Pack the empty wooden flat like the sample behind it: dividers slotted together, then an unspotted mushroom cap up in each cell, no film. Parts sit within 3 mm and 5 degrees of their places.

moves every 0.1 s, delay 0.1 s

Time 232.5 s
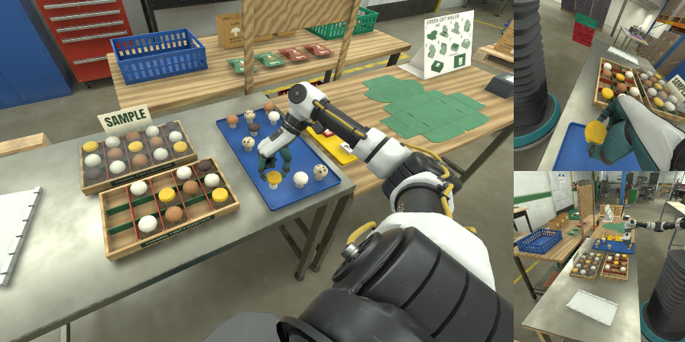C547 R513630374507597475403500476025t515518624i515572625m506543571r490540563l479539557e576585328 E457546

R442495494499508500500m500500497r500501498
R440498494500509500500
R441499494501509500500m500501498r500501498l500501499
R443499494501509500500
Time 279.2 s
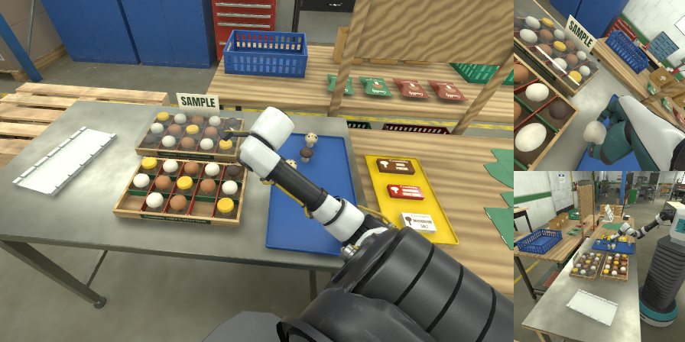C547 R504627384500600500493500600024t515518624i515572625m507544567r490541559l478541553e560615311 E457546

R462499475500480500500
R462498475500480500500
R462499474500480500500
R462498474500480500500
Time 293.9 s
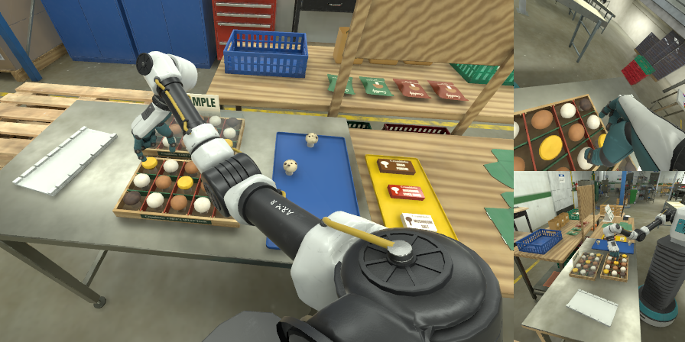C547 R437616382500600500413500450041t515508625i515586626m506543574r490540566l478540559e493587330 E457546

R528497524500500500500
R519497516
R510498507
hold
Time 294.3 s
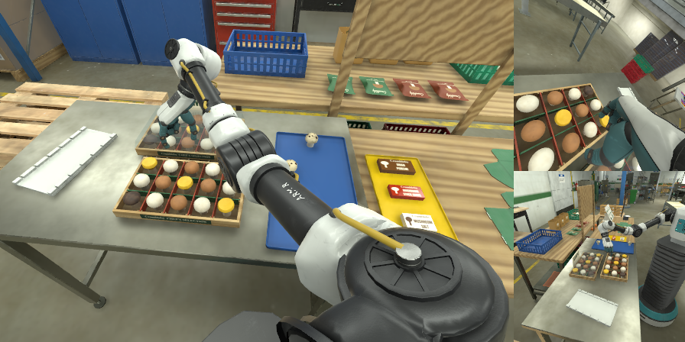C547 R448616393500600500413500450041t515508625i515586626m506543574r490540566l479539559e498580336 E457546

hold
hold
R500498498
hold
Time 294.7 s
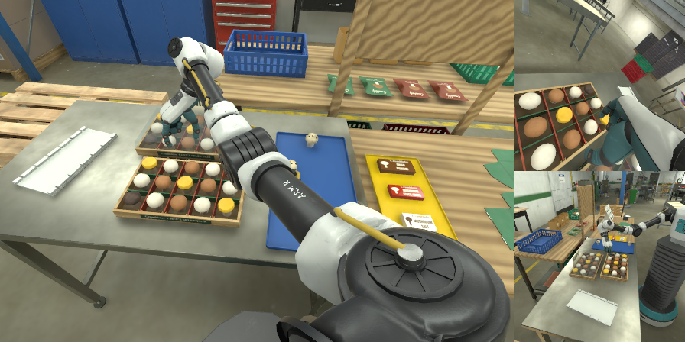C547 R449616394500600500413500450041t515508625i515586626m506543574r490540566l479539559e499580337 E457546

hold
hold
hold
hold
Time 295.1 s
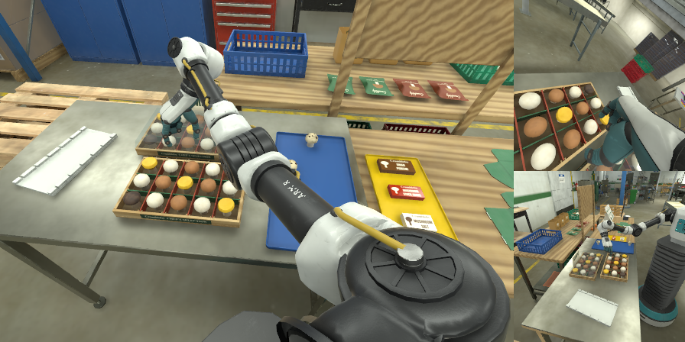C547 R449616394500600500413500450041t515508625i515586626m506543574r490540566l479539559e499579337 E457546

done
